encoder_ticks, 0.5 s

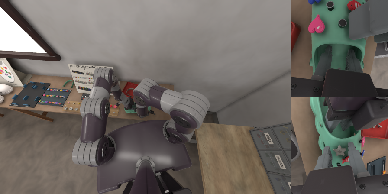R joints -41 11 84 86 31 -32 -69, 335 -31 107, 50 8 -86, 85 -21 48, 34. L joints -15 69 8 101 -97 -25 5, 377 8 51, -13 -40 -91, -95 30 0, 30. Torso joints 820. Base. Head -13 61. Camera 6 -14 898, 47 -11 -87, -23 -97 0
1581,2175,3002,3030,2403,1684,1262,34,1878,2834,2134,3199,944,1763,2101,30,820,0,0,2048,1900,2741

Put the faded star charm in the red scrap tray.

1586,2204,2983,3030,2390,1677,1271,0,1877,2843,2137,3191,952,1762,2093,30,822,0,0,2048,1899,2741
